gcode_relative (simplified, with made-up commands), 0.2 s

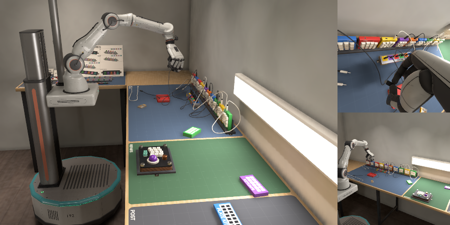R 721 174 178, -25 16 -96, 64 -72 -28, 0, tips 24 53 155, 26 78 156, 9 64 89, -15 61 79, -31 59 72. Base. Camera 420 -1955 659, 12 93 -35, 99 -12 1

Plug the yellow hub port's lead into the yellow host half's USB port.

G91 G1 X4.2 Y-3.2 Z0.2 A0.7 B-1.0 C7.7 S0.0
